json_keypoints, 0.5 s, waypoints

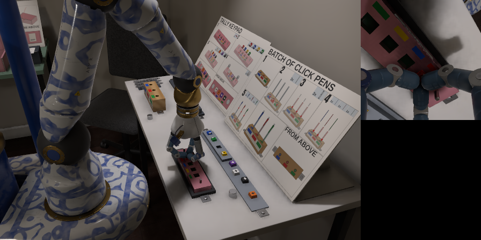R 341 147 26, 0 -1 -100, -60 80 0, 5, tips 0 -11 130, 8 5 130, -9 5 130. Camera 306 -586 596, 2 86 -52, 100 -3 -2
{"arm": {"points": [340.9, 147.7, 146.3, 348.0, 137.1, 26.3, 333.3, 156.8, 26.2], "thumb": [0.0, -10.8, 129.8], "index": [8.1, 5.0, 129.6], "middle": [-9.0, 5.3, 129.8]}}

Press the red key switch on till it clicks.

{"arm": {"points": [341.0, 147.3, 144.2, 346.6, 138.5, 24.2, 334.6, 154.6, 24.2], "thumb": [0.0, -9.7, 130.4], "index": [6.0, 3.0, 129.3], "middle": [-6.0, 3.4, 129.1]}}
